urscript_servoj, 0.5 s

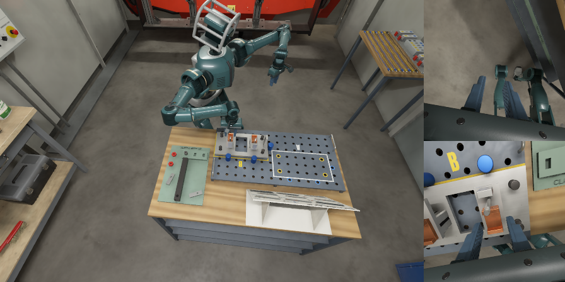R joints 118 65 -110 120 -77 89 106, 381 -273 979, 0 0 -100, -79 -61 0, 40. L joints 119 58 -99 125 -69 94 59, 349 215 1028, 0 0 -100, -14 -99 0, 30. Torso joints 350. Base. Camera 792 -849 1915, -40 41 -82, 74 67 -3
servoj([2.0577, 1.1284, -1.9234, 2.0946, -1.3491, 1.5494, 1.8444]) # right
rq_move(161) # right
servoj([2.0717, 1.0066, -1.7353, 2.1749, -1.2081, 1.6368, 1.0217]) # left
rq_move(186) # left
set_torso([0.350])
set_base([0.000, 0.000, 0.0000])

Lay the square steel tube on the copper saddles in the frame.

servoj([2.1141, 1.3322, -1.8085, 2.0380, -1.3307, 1.7737, 0.9421]) # right
rq_move(154) # right
set_base([0.000, 0.000, -0.0003])
